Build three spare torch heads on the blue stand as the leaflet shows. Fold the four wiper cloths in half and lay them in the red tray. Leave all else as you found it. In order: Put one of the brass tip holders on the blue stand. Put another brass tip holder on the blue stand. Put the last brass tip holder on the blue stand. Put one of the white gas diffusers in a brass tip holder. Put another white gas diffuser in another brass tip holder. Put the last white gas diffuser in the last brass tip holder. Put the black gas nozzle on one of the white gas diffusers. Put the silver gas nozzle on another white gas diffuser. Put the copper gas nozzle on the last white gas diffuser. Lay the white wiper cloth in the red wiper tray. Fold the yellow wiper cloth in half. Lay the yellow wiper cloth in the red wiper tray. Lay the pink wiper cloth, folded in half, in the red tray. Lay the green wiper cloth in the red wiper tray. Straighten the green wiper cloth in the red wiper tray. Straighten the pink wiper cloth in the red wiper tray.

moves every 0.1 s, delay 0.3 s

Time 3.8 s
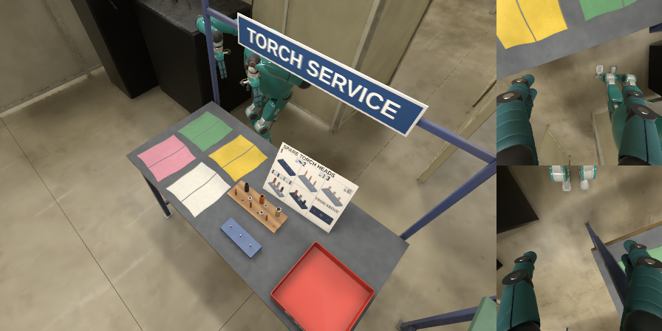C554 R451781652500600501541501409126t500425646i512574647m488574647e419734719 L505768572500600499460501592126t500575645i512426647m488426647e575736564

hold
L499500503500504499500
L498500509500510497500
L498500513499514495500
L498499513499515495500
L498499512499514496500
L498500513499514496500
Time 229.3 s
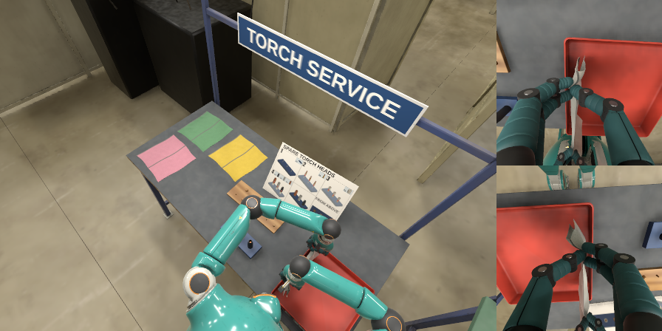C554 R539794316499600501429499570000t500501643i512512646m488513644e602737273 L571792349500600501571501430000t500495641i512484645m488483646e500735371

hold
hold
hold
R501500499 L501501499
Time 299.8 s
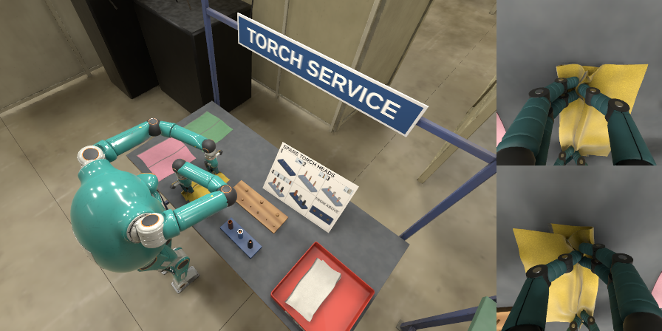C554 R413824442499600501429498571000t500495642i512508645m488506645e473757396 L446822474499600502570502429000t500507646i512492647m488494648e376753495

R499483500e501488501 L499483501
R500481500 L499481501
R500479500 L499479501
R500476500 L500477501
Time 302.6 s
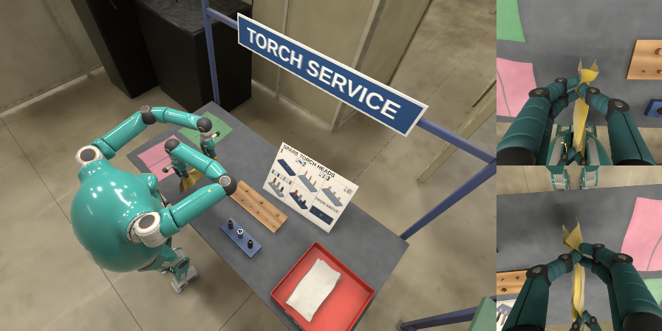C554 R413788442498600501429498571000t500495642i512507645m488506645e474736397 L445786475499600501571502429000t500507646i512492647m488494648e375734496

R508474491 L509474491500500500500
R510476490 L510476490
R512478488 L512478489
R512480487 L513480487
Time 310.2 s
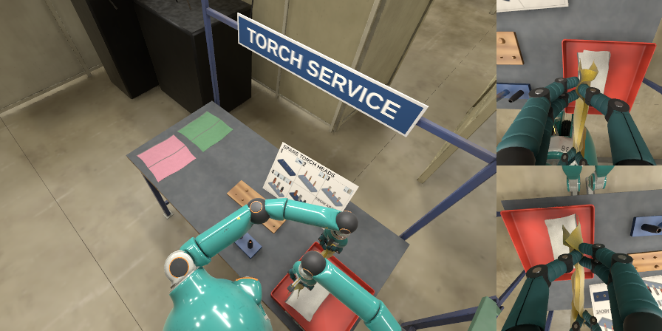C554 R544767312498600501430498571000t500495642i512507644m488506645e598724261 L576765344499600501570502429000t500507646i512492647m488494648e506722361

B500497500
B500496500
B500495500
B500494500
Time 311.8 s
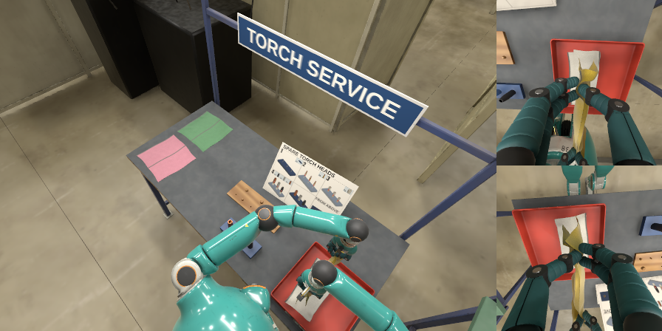C554 R551767304498600501430498571000t500495642i512507644m488506645e606724253 L583765337499600501570502429000t500507646i512492647m488494648e514722353

B500489500
B500490500
B500490500
B500490500
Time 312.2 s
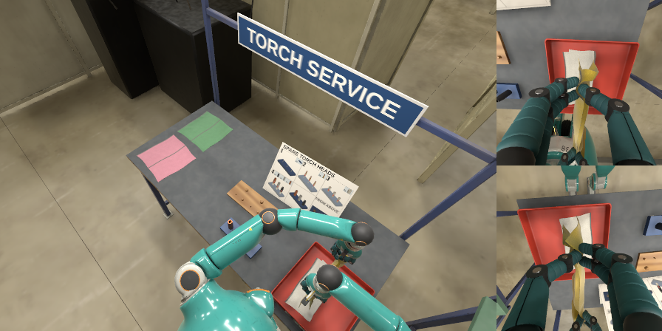C554 R554767301498600501430498571000t500495642i512507644m488506645e609724250 L586765334499600501570502429000t500507646i512492647m488494648e516722350

B500491500
B500491500
B500492500
B500492500
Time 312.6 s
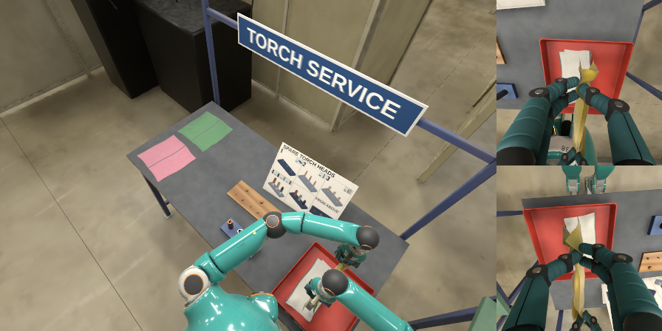C554 R558767298498600501430498571000t500495642i512507644m488506645e612724246 L590765330499600501570502429000t500507646i512492647m488494648e520722347

B500493500
B500494500
B500494500
B500495500
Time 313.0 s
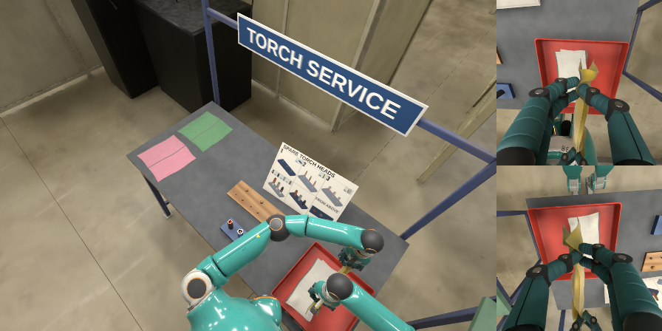C554 R560767295498600501430498571000t500495642i512507644m488506645e615724244 L592765328499600501570502429000t500507646i512492647m488494648e523722344

B500496500
B500497499
B500498500
hold
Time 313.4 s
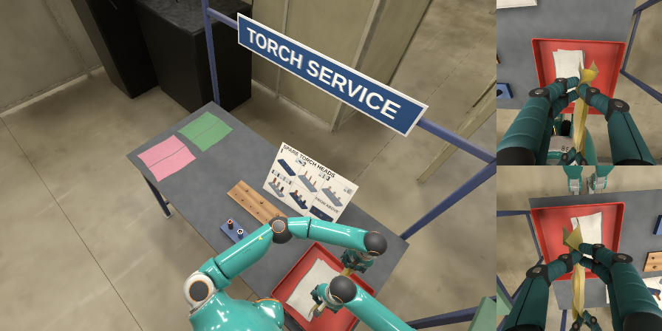C554 R562767293498600501430498571000t500495642i512507644m488506645e617724242 L594765326499600501570502429000t500507646i512492647m488494648e524722343

hold
hold
R500500500 L500500500
hold
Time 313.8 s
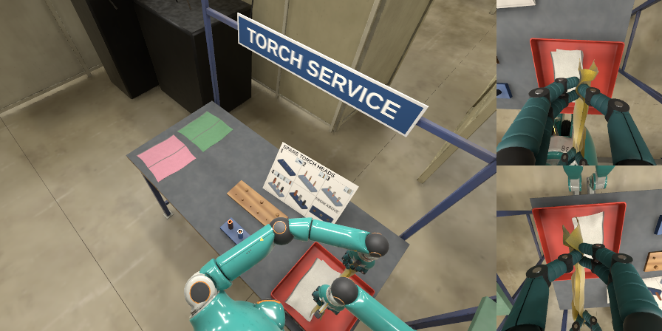C554 R562767293498600501430498571000t500495642i512507644m488506645e617724242 L595765325499600501570502429000t500507646i512492647m488494648e525722342

hold
hold
hold
hold
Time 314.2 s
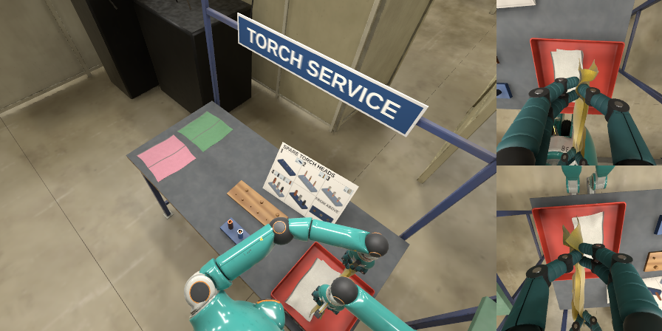C554 R562767293498600501430498571000t500495642i512507644m488506645e617724242 L595765325499600501570502429000t500507646i512492647m488494648e525722342

hold
hold
hold
hold
R500500500 L500500500
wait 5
R503502495497500497500 L504502496498500498500
R508505490495499495500e499491497 L508504491495499495500
R511508487494499494500e499487492 L511507487494499494500
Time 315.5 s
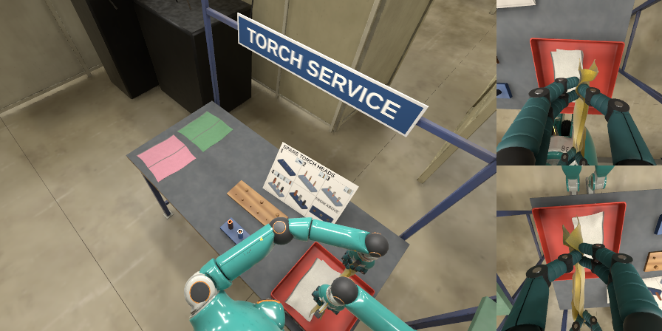C554 R562767293498600501430498571000t500495642i512507644m488506645e617724242 L595765325499600501570502429000t500507646i512492647m488494648e525722342

R514510485493500493500e500492492 L514510486493500494500
R516513483493500493500e501496492 L516513484493500493500
R517517483493500493500e501494492 L517518484493499493500
R516519485493500493500e501496494 L516519485493500493500
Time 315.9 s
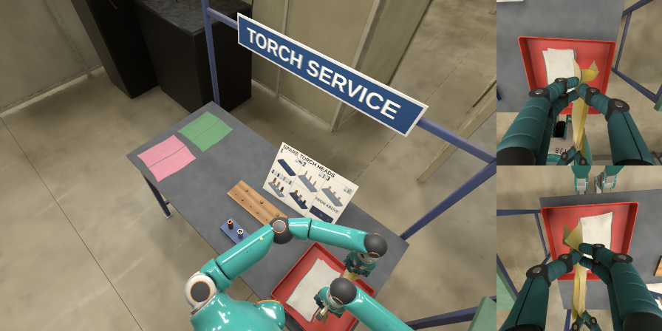C554 R566769289505600495429507570000t500495642i512507644m488506645e617721240 L598767322505600495571494430000t500506646i512492647m488494648e525725343

R514520486494500493500e501502497 L515519485493500493500
R512522488495500494500e501503498 L512522487495500494500
R510524489495500496500e501501498 L510524489496500495500
R508523492497500497500e501503500 L508523493497500496500
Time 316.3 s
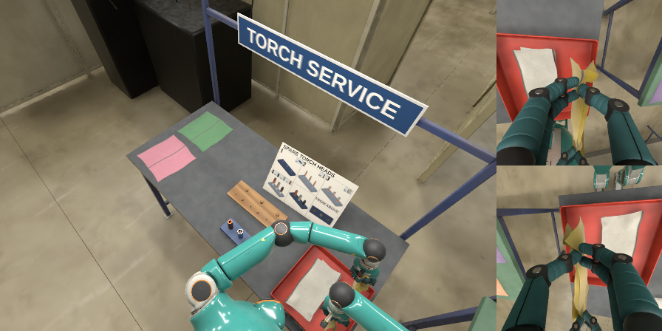C554 R573776282515598485431522569000t500495642i512507644m488506645e617719237 L605774315514598485569479431000t500506646i512492647m488494648e526731343

R505523495498500498500 L505524495498500498500
R503523497 L503523497499500499500
R501520499 L501519499
R500512499 L500512500
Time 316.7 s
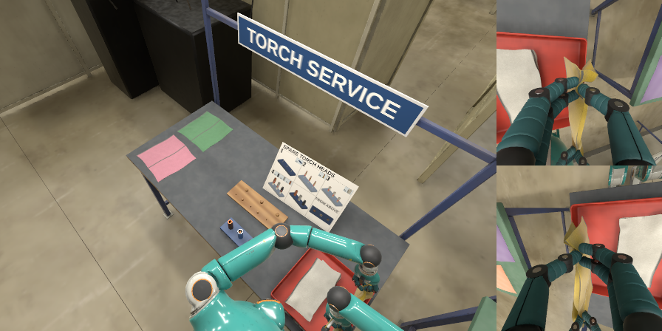C554 R578787277522595478432531567000t500495642i512507644m488506645e618722237 L610785309522595478567469433000t500506646i512492647m488494648e527740343

L500504500
R500500500
hold
hold
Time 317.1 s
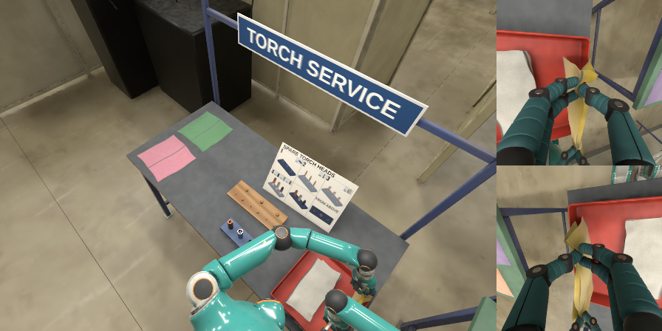C554 R579794276522595477432532567000t500495642i512507644m488506645e619725238 L611792309522595478567468433000t500506646i512492647m488494648e527743344

hold
hold
hold
hold
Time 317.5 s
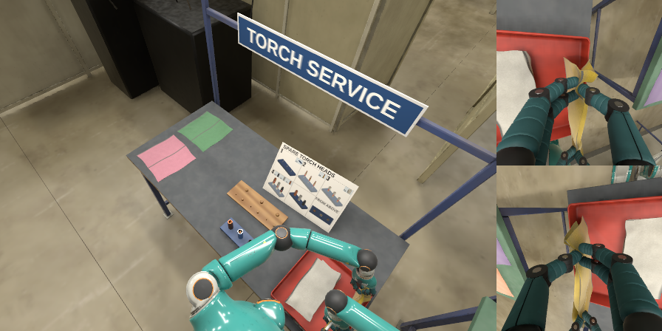C554 R579794276522595478432532567000t500495642i512507644m488506645e619726237 L611792309522595478567468433000t500506646i512492647m488494648e527743344

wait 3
R495503505 L496503504
R491507509 L491507509
R488509512 L488510513
R487510513501500501500 L487510513500500501500
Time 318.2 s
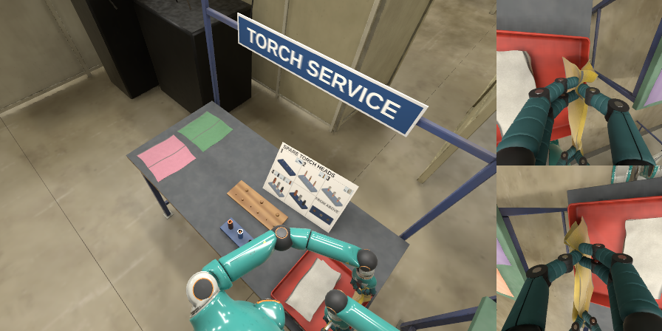C554 R579794276522595478432532567000t500495642i512507644m488506645e619726237 L611792309522595478567468433000t500506646i512492647m488494648e527743344

R487512512 L488512512501500501500
R488514511501500501500 L488514511501500501500
R489516511501500501500 L489515510501500501500
R490517511502500501500 L489516511501500501500
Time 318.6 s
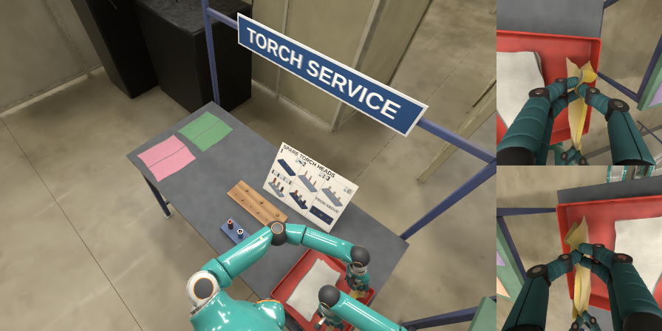C554 R574798281522595478432531567000t500495642i512507644m488506645e617728245 L606796314522595478567469433000t500506646i512492647m488494648e523745350

R490518510 L490518510501500501500
R490518509501500501500 L491519509501500501500
R491519509501500502500 L491519508501500501500
R492520509 L491520509501500501500
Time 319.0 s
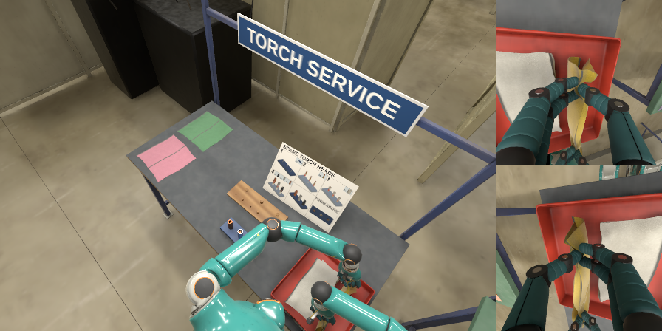C554 R569805286521596480432529567000t500495642i512507644m488506645e615733252 L601803318521596480568471432000t500506646i512492647m488494648e519749354

R492520508501500501500 L491520509501500502500
R492519507502500501500 L492519507
R493516507502500501500 L494516506501500501500
R495513505501500501500 L495513505
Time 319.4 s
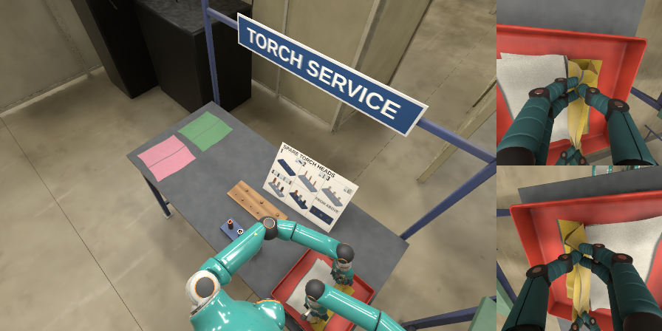C554 R565813290519596481432527568000t500495642i512507644m488506645e613740258 L597811323519596481568473432000t500506646i512492647m488494648e515753357

R497507502 L497508503
hold
R500500500
hold
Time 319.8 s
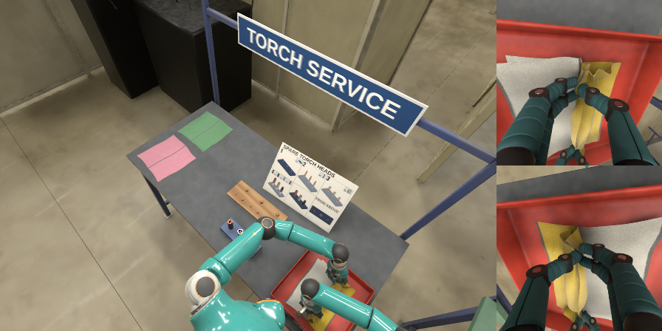C554 R562820293518597482431525568000t500495642i512507644m488506645e611745261 L594818325517597482569475432000t500506646i512492647m488494648e513756359

R500499500 L500499500
R499494501 L499494501
R498489502e499489502 L498488502
R496486504 L497486504
R495486505 L495487505
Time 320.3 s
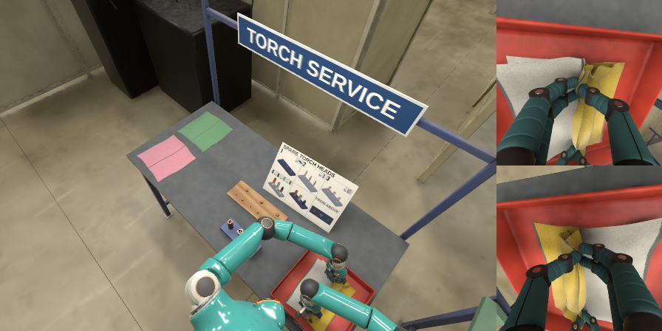C554 R562821293517597483431525568000t500495642i512507644m488506645e611745261 L594819326517597482569475432000t500506646i512492647m488494648e513756359

R493490507 L493490507
R492495508 L493494508
R492502507 L493502507
R494507506 L493508506
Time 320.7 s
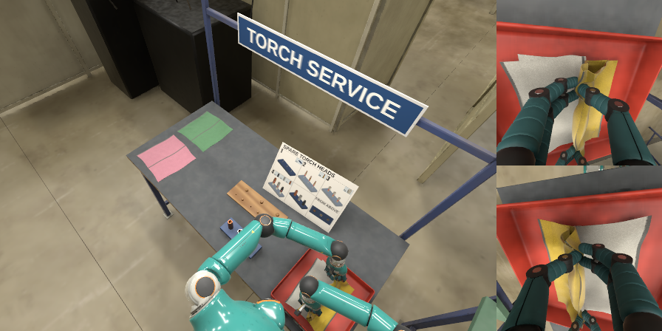C554 R560815295517597483431525568000t500495642i512507644m488506645e609741263 L592813328517597483569475432000t500506646i512492647m488494648e511753362

R495511505 L494511505
R496512504 L496511504
R497511503 L498510503
R498508501 L499509502
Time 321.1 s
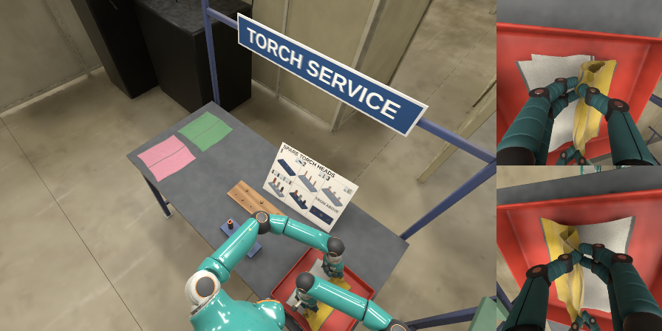C554 R557816298518597482431525568000t500495642i512507644m488506645e607742266 L589814330517597482569475432000t500506646i512492647m488494648e508754364

R500504500
hold
R500500500
hold
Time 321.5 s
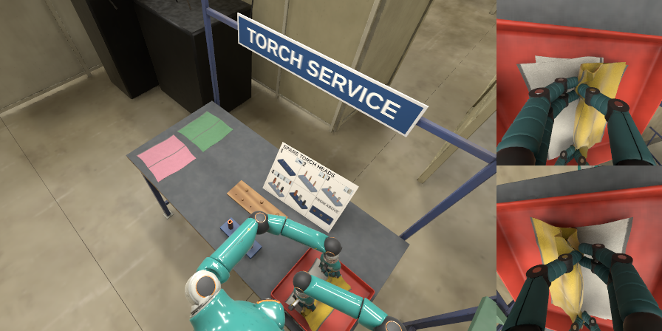C554 R556820299518597482431525568000t500495642i512507644m488506645e606745268 L588819332517597482569475432000t500506646i512492647m488494648e507756364

Lt500474484m500522488
R499500501t500510495i500492497m500492496 L499500501t500483490i500514493m500514492
R498500502t500495500i500504500m500505500 L498500501t500501497i500499497m500498497
R498500502t500484503i500513502m500514502 L498500502t500514499i500488499m500487499
R498500502t500483503i500514502m500515502 L498500503t500516500i500486499m500485499
R497499503 L497500503t500516502m500486501
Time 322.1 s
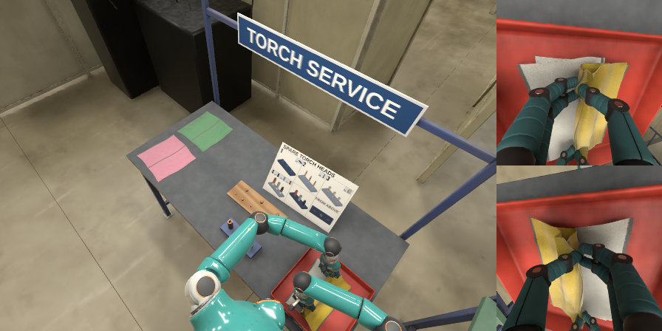C554 R556821299517597483431525568000t500495642i512507645m488506645e606745268 L588819332517597482569475432000t500506646i512492647m488493648e507756364

R497498503t500495501i500505501m500505501 L497499502t500507501i500494501m500494501
R498497502i500501500m500501500 L498497502t500501500i500499500
R498495502t500496500i500504500m500504500 L498494502t500503500i500496501m500497500
R498490502501500501500 L498490502501500501500i500497500
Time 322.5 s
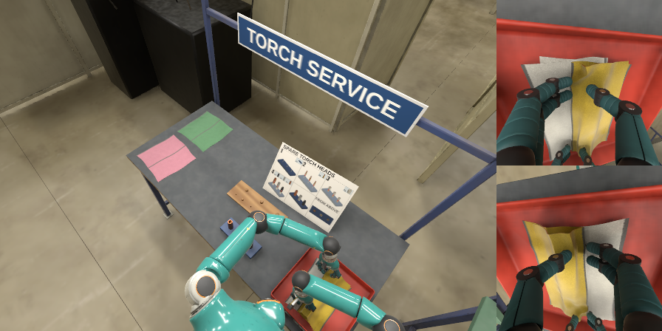C554 R554820300517597483431525568025t500478645i512521647m488521647e604745270 L586819333517597482569475432026t500523646i512479646m488479646e505756365

R498485502502500502500 L498485502502500502500
R499479501503500503500 L499479501503500503500m500498500
R500474500504500504500 L500474500504500505500
R501468499506500506500 L501469499506500506500
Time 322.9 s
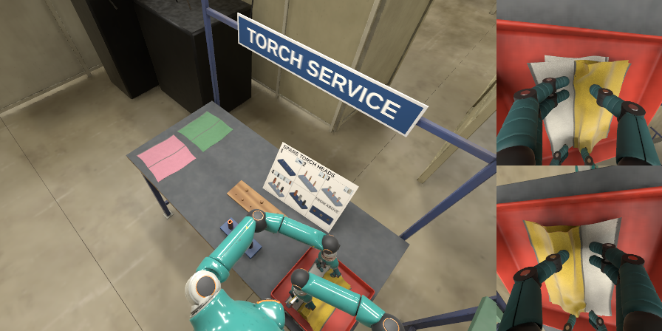C554 R553818301517597483431524568031t500475646i512524647m488523647e604744270 L586816334517597483569476432031t500525646i512476647m488477647e505754366

R502465498507500508500 L503466498508500507500
R503465497508500508500 L503465497508500508500
R504468496507500508500 L503467497507500508500
R502480498504500505500 L502480498505500505500
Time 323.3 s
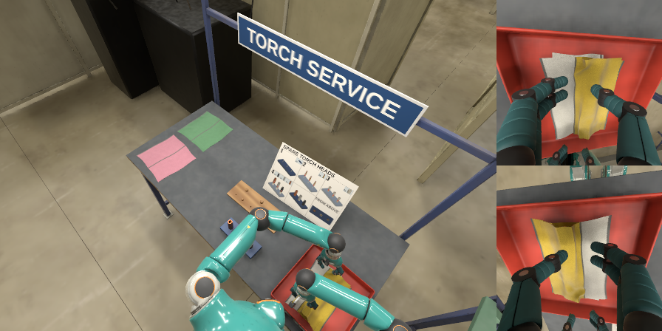C554 R553804301509599491430513570034t500474645i512525647m488525647e610736262 L585803334509599491570487430034t500526646i512475647m488475647e511743362

hold
R500500501 L499501501500500501500
L500500501
hold
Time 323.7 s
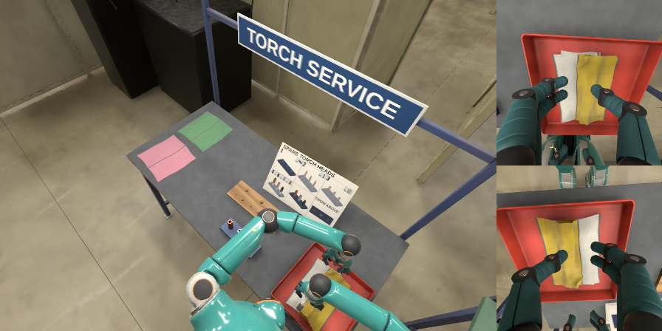C554 R554794300500600500429500570034t500474645i512525647m488525647e613733255 L586792333501600500571499430034t500526646i512475647m488475647e515736357

hold
B500501500
B500502500
B500504500
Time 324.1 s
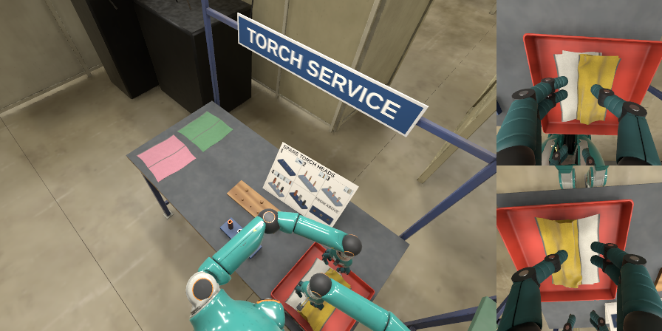C554 R554793301500600500429500570034t500474645i512525647m488525647e613733255 L586792333500600500571500430034t500526646i512475646m488475647e516736357

B500505500
B500507500
B500508500
B500510500
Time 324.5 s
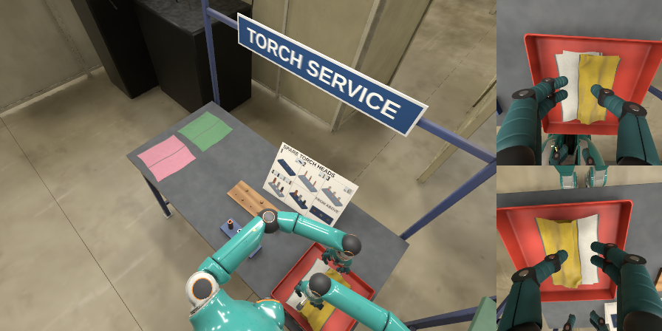C554 R553794301500600500429500570034t500474645i512525647m488525647e612733256 L585792334500600500571500430034t500526646i512475647m488475647e515736358

B500512500
B500513500
B500514500
B500515500
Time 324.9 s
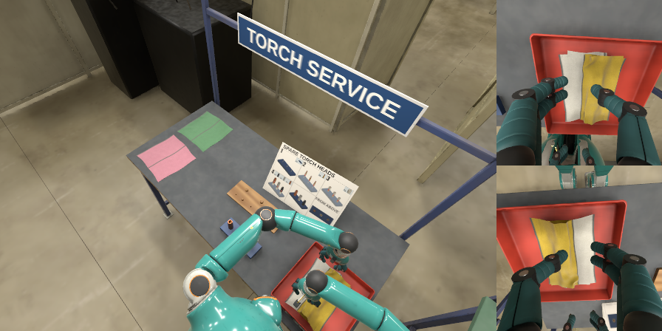C554 R551794304500600500429500570034t500474645i512525647m488525647e610733258 L583792336500600500571500430034t500526646i512475647m488475647e513736360

B500517500
B500519500
B501520500
B501521500
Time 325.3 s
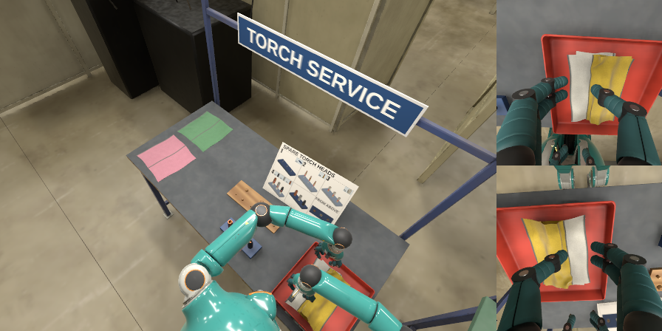C554 R546794309500600500429500570034t500474645i512525647m488525647e604733264 L578792341500600500571500430034t500526646i512475646m488475647e507736366

B500523500
B500524500
B500525500
B500526500
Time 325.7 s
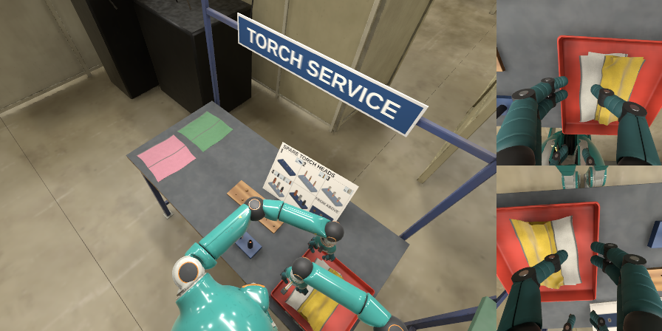C554 R540794315500600500429500570034t500474645i512525647m488525647e598733270 L572792348500600500571500430034t500526646i512475647m488475647e500736373

R500500500 B500527500
B500528500
B500529500
B501531500
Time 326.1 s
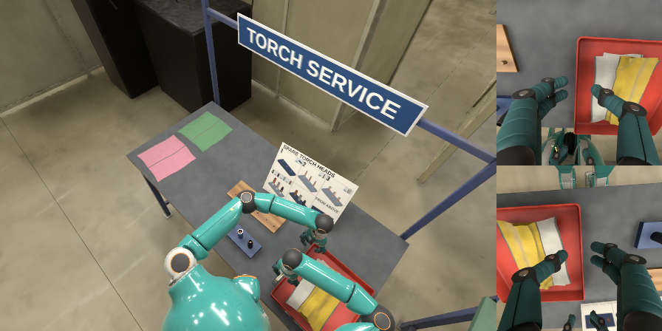C554 R531794323500600500429500570034t500474645i512525647m488525647e590733279 L564792356500600500571500430034t500526646i512475647m488475647e492736381

B501532500
B500533500
B500533500
B500534499
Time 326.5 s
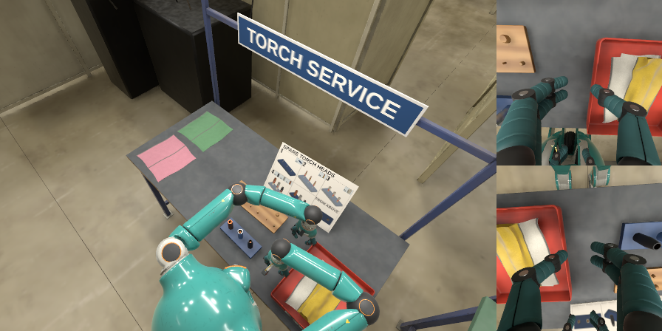C554 R523793331500600500429500570034t500474645i512525647m488525647e583733286 L555792364500600500571500430034t500526646i512475647m488475647e485736388

B500535499
B500536500
B501537500
B501537500
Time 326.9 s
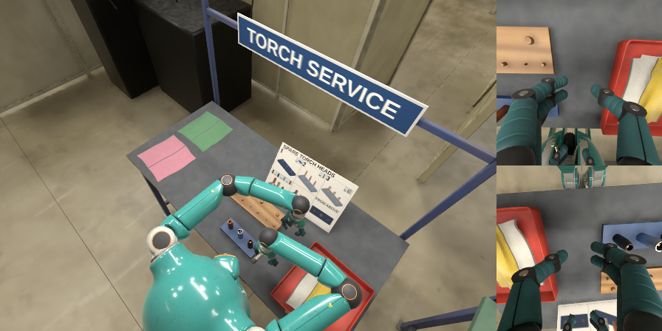C554 R513793342500600500429500571034t500474645i512525647m488525647e572733296 L545792374500600500571500430034t500526646i512475647m488475647e475736398

B500538500
B500538500
B500539500
B500539500
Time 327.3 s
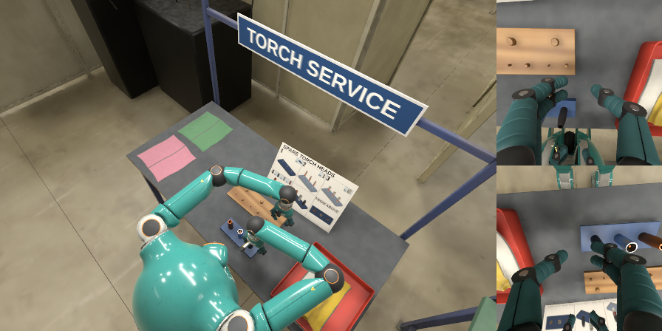C554 R501793353500600500429500571034t500474645i512525647m488525647e561733307 L534792386500600500571500430034t500526646i512475647m488475647e463736410

B500540500
B501540500
B501540500
B500540500
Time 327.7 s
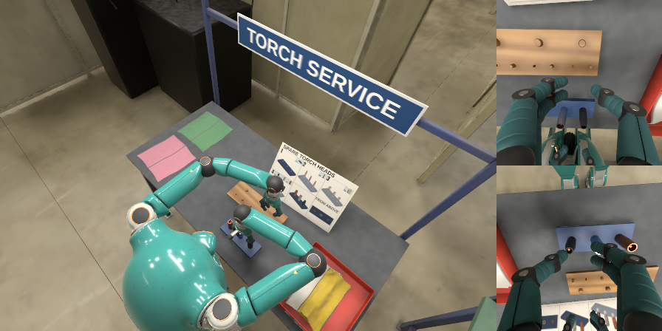C554 R489793365500600500429500571034t500474645i512525647m488525647e548733320 L521792398500600500571500430034t500526646i512475647m488475647e451736422

B500540500
B500540500
B500541500
B501541500
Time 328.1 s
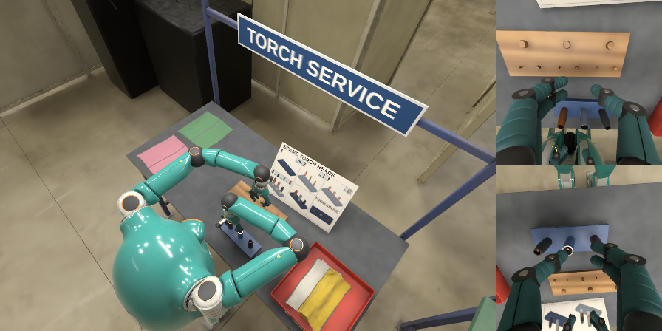C554 R477794378500600500429500571034t500474645i512525647m488525647e536733332 L509792411500600500571500430034t500526646i512475646m488475647e439736435

B501540500
B500540500
B500540500
B500540499
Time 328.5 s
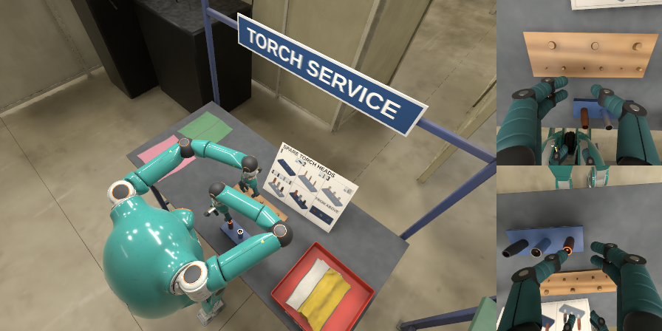C554 R464793391500600500429500571034t500474645i512525647m488525647e523733345 L496792424500600500571500430034t500526646i512475647m488475647e426736448

B500539499
B501538500
B501538500
B500538500
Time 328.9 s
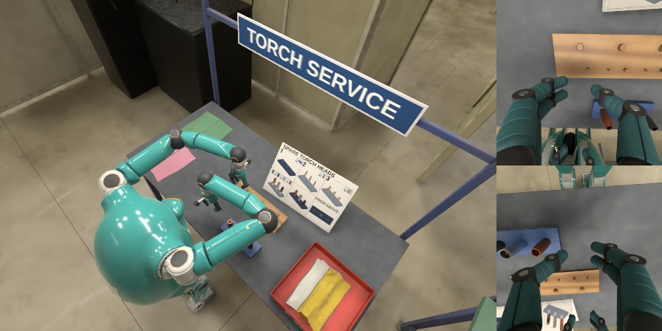C554 R451793403500600500429500571034t500474645i512525647m488525647e511733358 L484792436500600500571500430034t500526646i512475646m488475647e413736460

B500538500
B500537500
B500536500
B500535500
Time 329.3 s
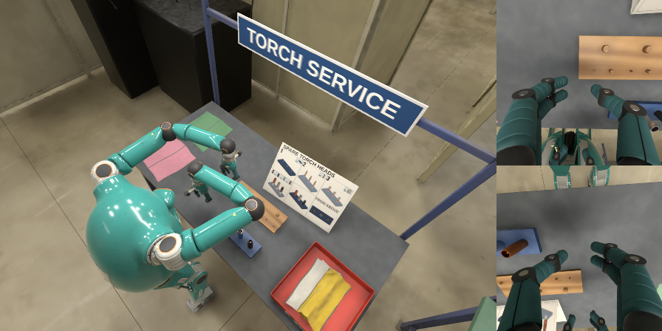C554 R440794416500600500429500571034t500474645i512525647m488525647e499733370 L472792448500600500571500430034t500526646i512475647m488475647e402736472

B501534500
B501534500
B500533500
B500532500
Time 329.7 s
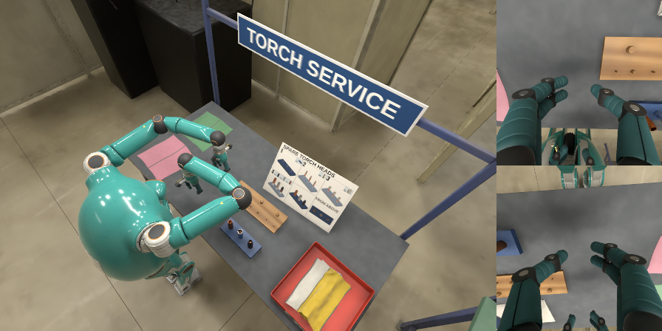C554 R427794428500600500429500571034t500474645i512525647m488525647e485733384 L459792461500600500571500430034t500526646i512475647m488475647e387736486

B500531500
B500530500
B500529500
B500528500
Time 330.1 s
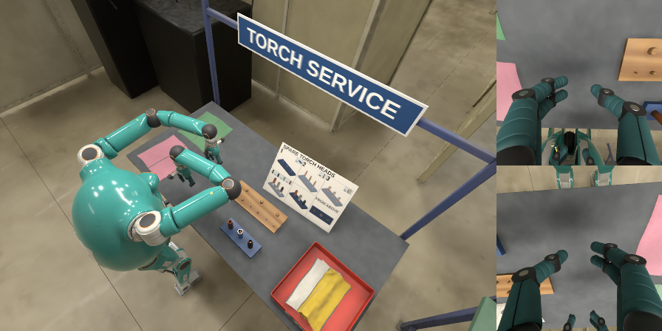C554 R418794438500600500429500571034t500474645i512525647m488525647e477733392 L450792470500600500571500430034t500526646i512475647m488475647e380736494

B500527500
B501525500
B501524500
B500523500
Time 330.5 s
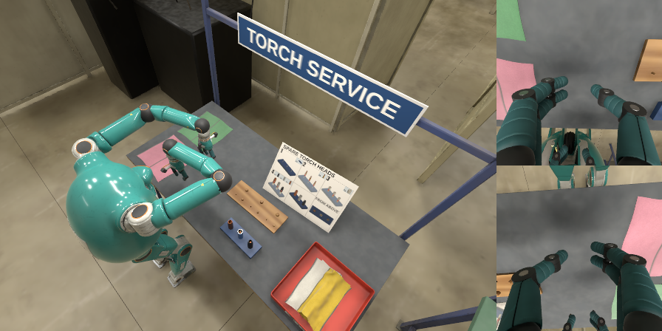C554 R407793448500600500429500571034t500474645i512525647m488525647e466733403 L440792480500600500571500430034t500526646i512475647m488475647e368736505

B500522500
B500520500
B500519500
B500518500
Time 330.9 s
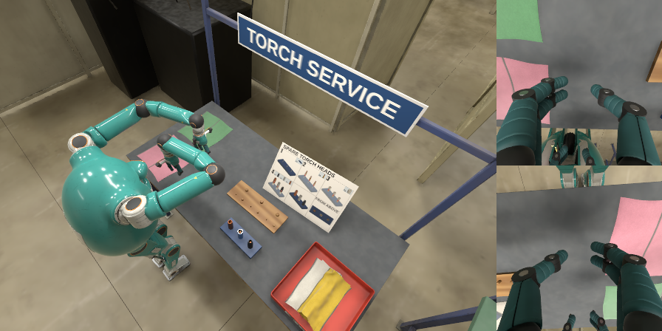C554 R401794454500600500429500571034t500474645i512525647m488525647e460733408 L433792487500600500571500430034t500526646i512475646m488475647e363736511

B500516500
B500515500
B500513500
B500512500
